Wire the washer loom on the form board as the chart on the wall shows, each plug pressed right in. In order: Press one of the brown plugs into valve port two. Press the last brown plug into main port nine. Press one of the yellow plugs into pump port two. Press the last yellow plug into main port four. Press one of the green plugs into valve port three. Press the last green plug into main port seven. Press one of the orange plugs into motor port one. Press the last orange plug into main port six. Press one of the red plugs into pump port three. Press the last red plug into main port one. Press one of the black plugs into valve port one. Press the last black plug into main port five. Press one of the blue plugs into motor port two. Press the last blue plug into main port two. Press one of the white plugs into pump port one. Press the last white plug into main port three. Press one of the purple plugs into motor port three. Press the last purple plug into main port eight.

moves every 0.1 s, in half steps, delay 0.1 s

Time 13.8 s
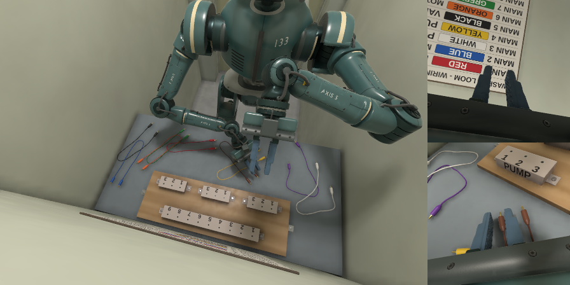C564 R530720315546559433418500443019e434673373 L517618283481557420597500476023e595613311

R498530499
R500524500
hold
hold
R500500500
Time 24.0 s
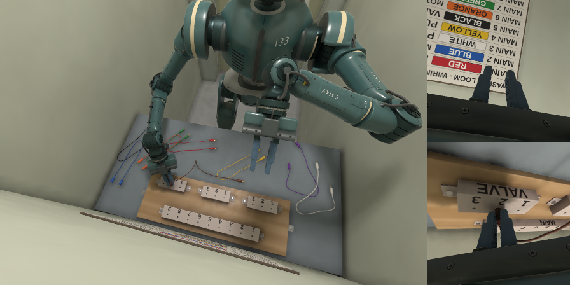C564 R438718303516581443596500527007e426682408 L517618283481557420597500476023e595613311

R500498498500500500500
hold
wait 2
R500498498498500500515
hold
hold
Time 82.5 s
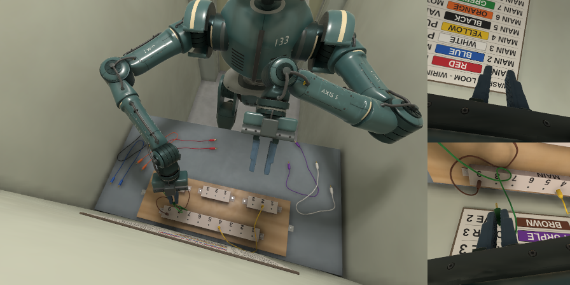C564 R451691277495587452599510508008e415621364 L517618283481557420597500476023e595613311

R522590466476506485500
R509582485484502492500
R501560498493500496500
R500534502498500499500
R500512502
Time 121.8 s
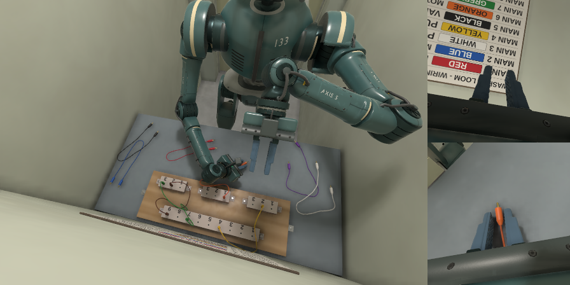C564 R518727328563567540554500416018e456686375 L517618283481557420597500476023e595613311

R500502500
R500502500500502500481
hold
R502502500498500500500
hold
hold
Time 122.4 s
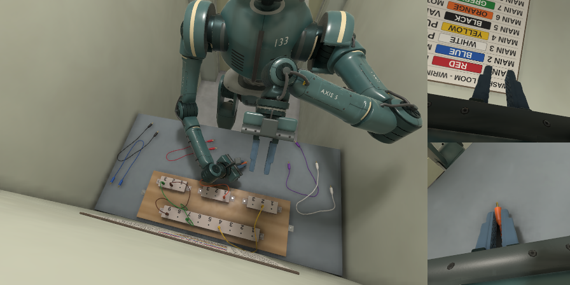C564 R518727328563567540553500415009e456686376 L517618283481557420597500476023e595613311

hold
R497484495
R493462487495500503500
R485434479483498506500
R477416473474494511500
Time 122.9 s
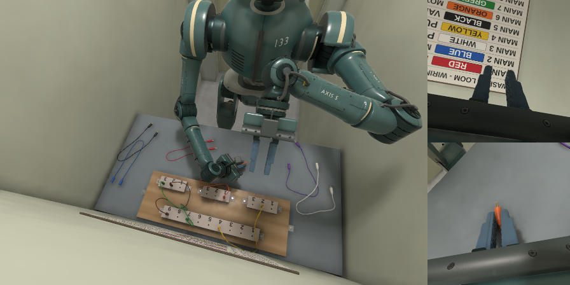C564 R517722326562569538554498416009e455685375 L517618283481557420597500476023e595613311

R468406461463490515500
R461406450456488521500e455452460
R453418442454486524500e448440455
R447430435452484524500e455440460
R446446433455484526500
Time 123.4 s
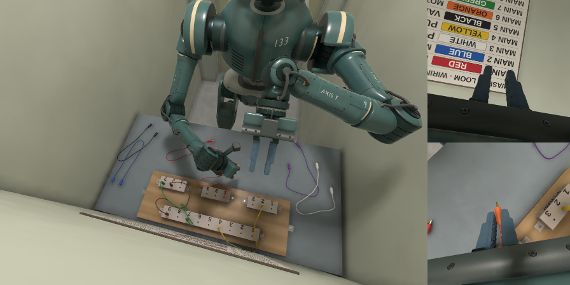C564 R506699313545588513564478427009e444675367 L517618283481557420597500476023e595613311

R443456430455484528500
R440466426456484530500
R438474425456484531500
R438484423457484533500
R435490419457484535500
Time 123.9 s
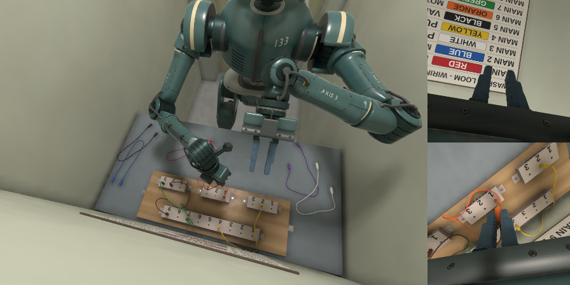C564 R491689294520596480581472449008e437663361 L517618283481557420597500476023e595613311

R432500418459484535500
R432510416462484536500
R434534417464486538500
R438556423464488538500
R455578445469490532500
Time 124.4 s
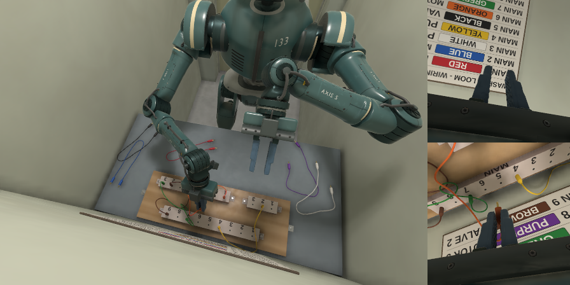C564 R473693271494585448594488470008e433659360 L517618283481557420597500476023e595613311

R473588467478492526500
R490578486485494516500
R499558496494498508500
R500532502
hold
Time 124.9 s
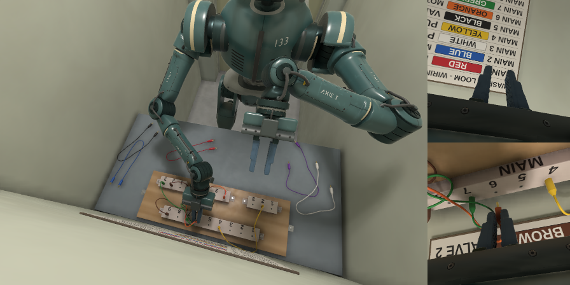C564 R467711265483574435597501476008e436666364 L517618283481557420597500476023e595613311

hold
hold
R500508502500500498500
R502514501
R500516502
R502514501
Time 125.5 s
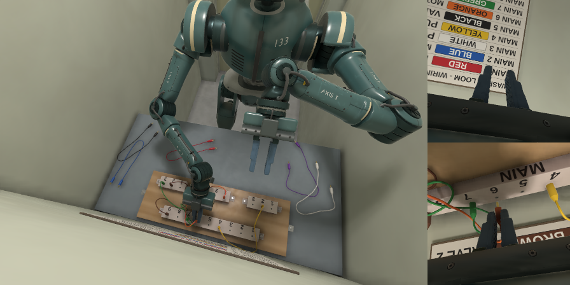C564 R467713265484574435597500476008e436667364 L517618283481557420597500476023e595613311

R500510500
R499506496
R500508498502500500500
R500512500
R499520502504500499500
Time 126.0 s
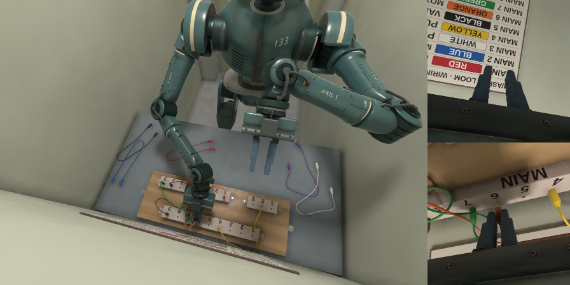C564 R467715265484575435597500476008e437668365 L517618283481557420597500476023e595613311

R497526505
R497522505
hold
hold
R497530505508500500500
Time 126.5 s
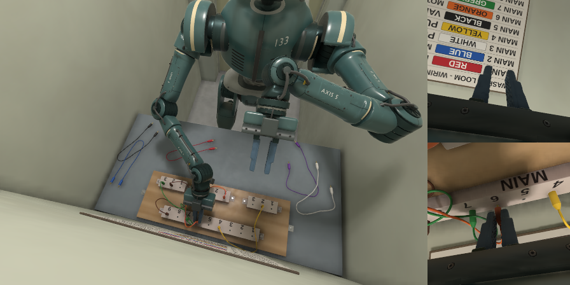C564 R468716265485574435597499476009e437668365 L517618284481557420597500476023e595613311

R496538507510502500500
R494546510512502499500
R495554512
R495556512514502499500
R493558514
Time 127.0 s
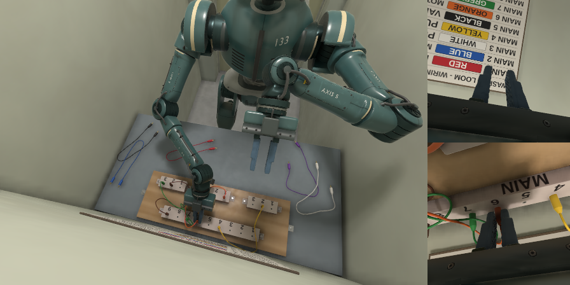C564 R468717265485575435597499476009e438669365 L517618284481557420597500476023e595613311

hold
hold
R494544510512502499500
R496530507508500500500
R497518503506500499500
R498510500504500499500e497494497
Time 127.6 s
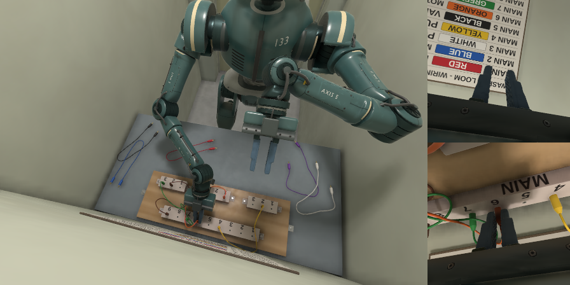C564 R468717265484574435597499476009e438669365 L517618284481557420597500476023e595613311

R500502500502500500500
R500496498500500500500
R500494498
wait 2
R500500500
hold
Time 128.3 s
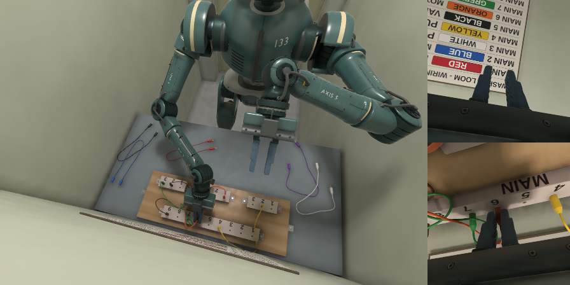C564 R468717265485575435597499476009e438668364 L517618283481557420597500476023e595613311

hold
R500500500500500500500
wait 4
R500500500500500500513
hold
hold
hold
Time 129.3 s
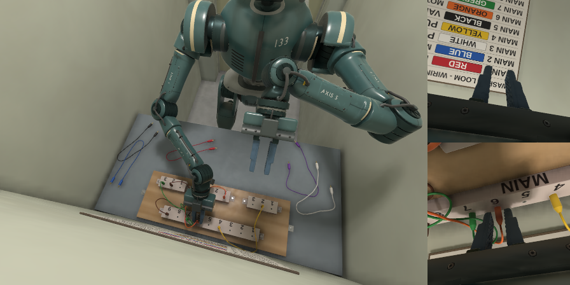C564 R468717265485575435597499476022e438668364 L517618283481557420597500476023e595613311

R501498504
R503482512498500500500
R506462523500502498500
R509446545503504489500
R513440563507508480510
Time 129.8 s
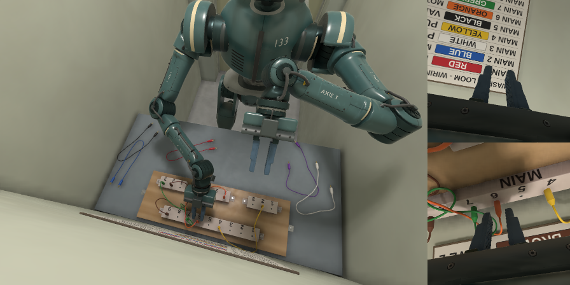C564 R469712269485575435597498475022e435668366 L517618283481557420597500476023e595613311

R515442579515512469500
R517450586521516460500e461492532
R515460587524518455500
R514470583526520456500
R514476581529520458500
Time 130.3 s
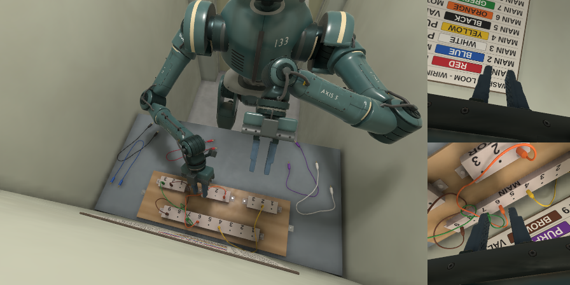C564 R473698290504586449587472460032e425667374 L517618283481557420597500476023e595613311

R513482577529520460500
R513490575529522460500
R512496575532522461500
R512502575534522463500
R512506573534522463500
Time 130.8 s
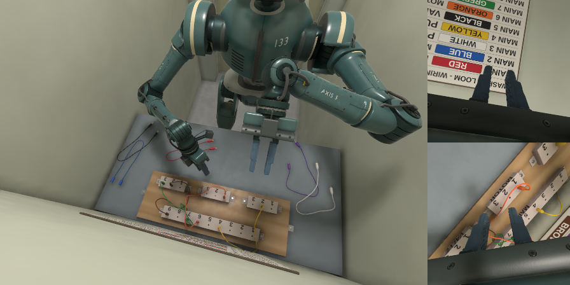C564 R476694311529591470564458435032e420669385 L517618283481557420597500476023e595613311

R510512574534522465500
R510518574535520467500
R510524572537518468500
R510530572540518469500e490504552
R512538571542518471500
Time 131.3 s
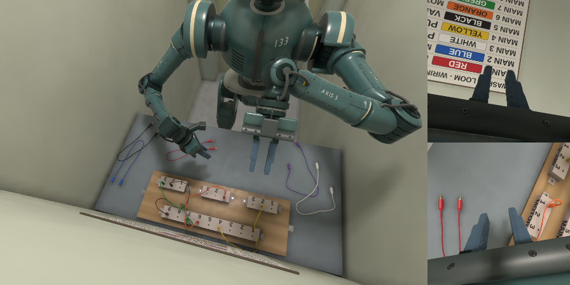C564 R479699331553584492537468413032e418672398 L517618283481557420597500476023e595613311

R509546570541518473500
R508558564539516476500
R507564552536514479500
R504558532527510483500
R501546514516506490500
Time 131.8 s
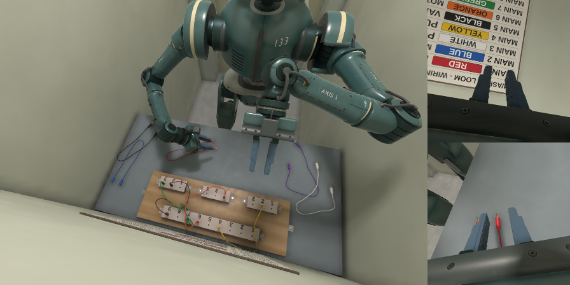C564 R481713347571570510518496402032e417674412 L517618283481557420597500476023e595613311

R501524504507502496500
hold
R500500500
hold
R500502500500500500487
R500510500
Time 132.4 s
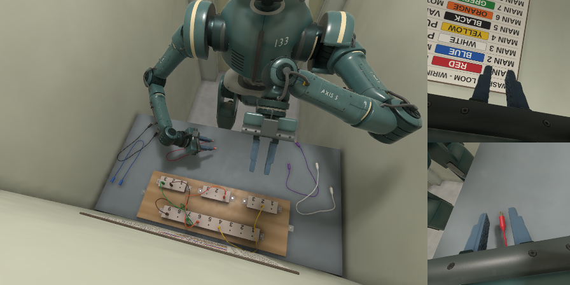C564 R481717348573567512517500401032e419676413 L517618283481557420597500476023e595613311

R500522500
R500532500
R500538500
R500534498
R500524498
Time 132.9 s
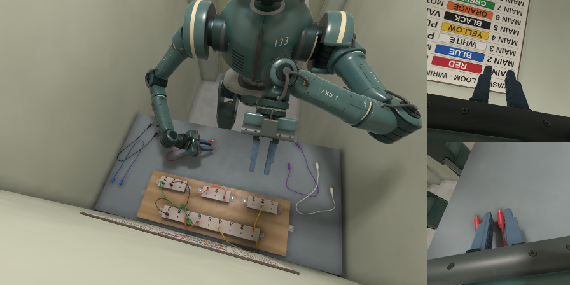C564 R481723348574567512517500401019e421678413 L517618283481557420597500476023e595613311

R500516500
R500512502
R500506500
hold
hold
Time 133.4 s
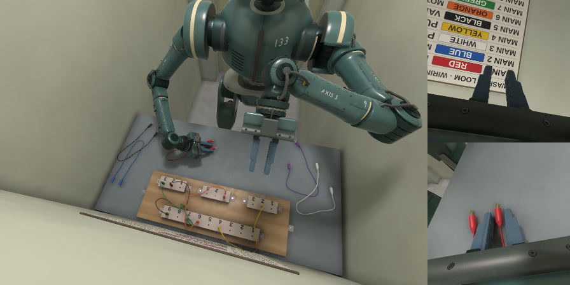C564 R481727348574566512517500401019e422679413 L517618283481557420597500476023e595613311

R500504500500500502481
hold
hold
hold
hold
hold
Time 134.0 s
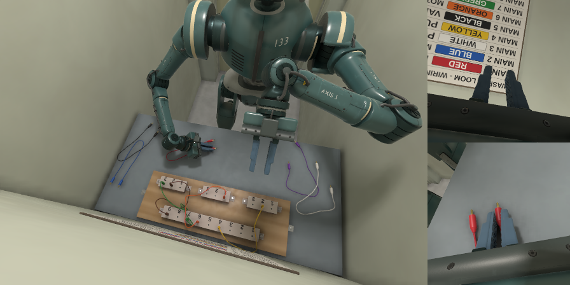C564 R481727348573567513517501401008e422679413 L517618283481557420597500476023e595613311

R503484495498500500500
R507462488495498503500
R515436478484494512500
R521420470474492521500
R527414460468490529500
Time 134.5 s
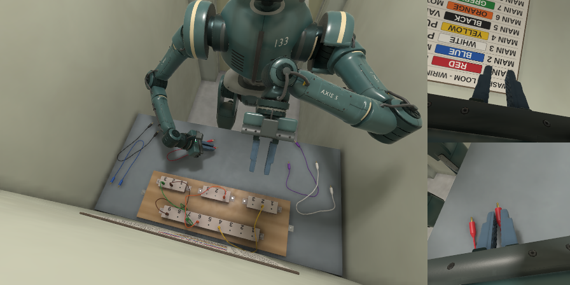C564 R483718345569572509520494402008e421678411 L517618283481557420597500476023e595613311

R533418451463486534500
R539432441462484536500
R541446434464482538500
R545464431464482538500
R546476429465482540500
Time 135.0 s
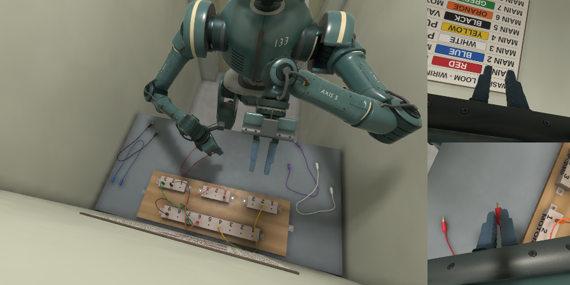C564 R493699330542590489539472412008e423676392 L517618283481557420597500476023e595613311

R544486429467482541500
R544490427469482543500
R544494427472482544500
R546496427472482544500
R547500422474482546500
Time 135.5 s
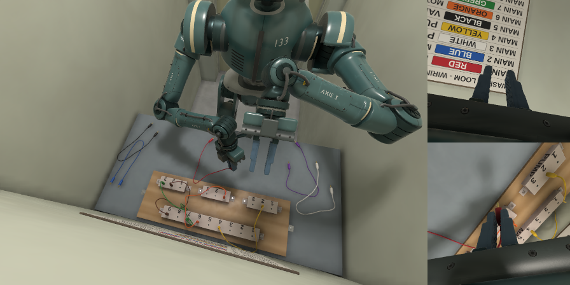C564 R505696310509594467565469431008e438672367 L517618283481557420597500476023e595613311

R549506422477482547500
R552514417479482547500
R553524413479482548500
R545540423482486544500e590472463
R536556437486488536500e582484480
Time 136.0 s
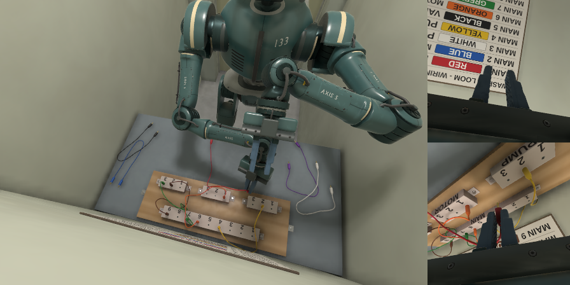C564 R519700288476581447585491447008e461663350 L517618283481557420597500476023e595613311

R522558464493492520500
R509552485498496509500
R501534498
R500514500500500500500
hold
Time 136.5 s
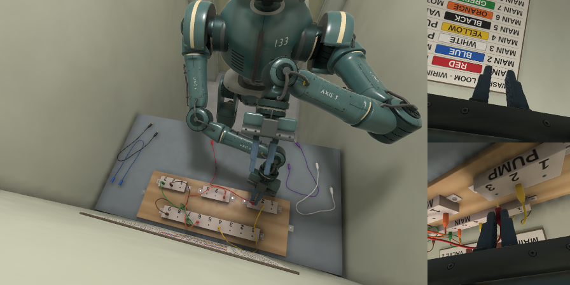C564 R523711281467574441588500452008e474662348 L517618283481557420597500476023e595613311

hold
R501506504501500498500
R504514507
R503516505
R502514501
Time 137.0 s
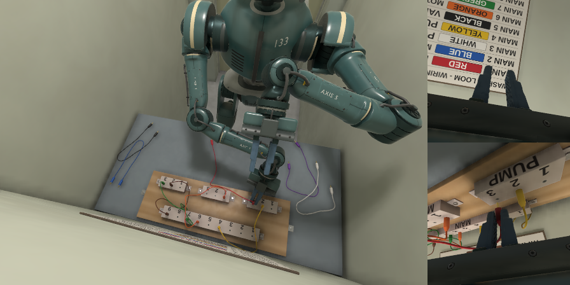C564 R523713282468575442588500452008e474663349 L517618283481557420597500476023e595613311

R500510498
R497508497
R498508499
R499510502502500500500
R499516502
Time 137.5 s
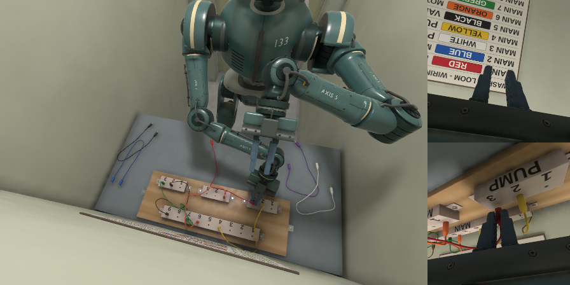C564 R523715282468575441588499452008e475664349 L517618283481557420597500476023e595613311

R499520504504502499500
hold
R497516505
hold
hold
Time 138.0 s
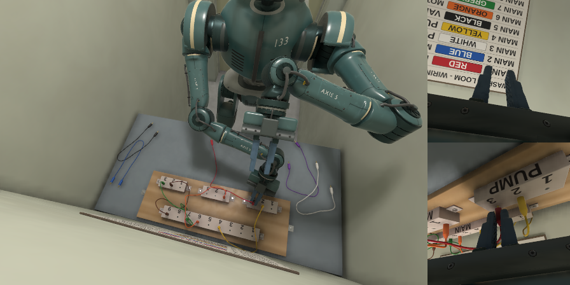C564 R523716282468574441587499451008e476664350 L517618284481557420597500476023e595613311

R497522505508500500500
R496532507510500500500
R494538508
R494538508510502500500
R492542510512502499500
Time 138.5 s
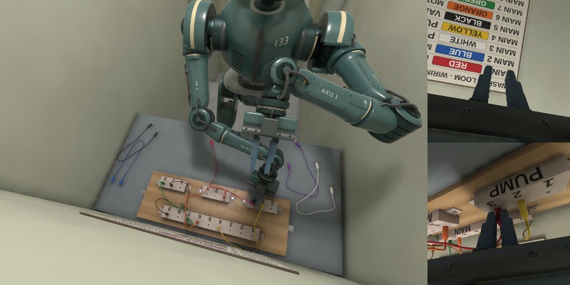C564 R523717282468574441588499452008e476665350 L517618284481557420597500476023e595613311

R490546511
R490546511514502497500
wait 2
R492536508512502497500
R496524507508502498500
R497516505506500499500e496498499
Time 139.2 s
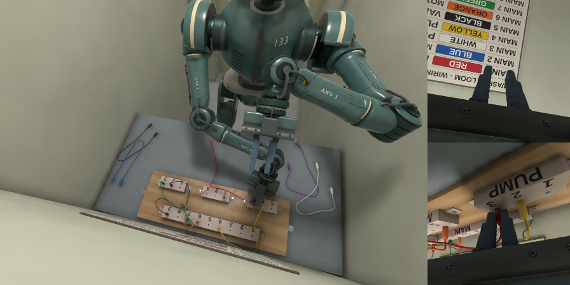C564 R523717282468574441587500451009e477665350 L517618284481557420597500476023e595613311

R497508505504500499500e495496497
R499502502501500498500e496498499
R500498502500500498500e498498500
hold
hold
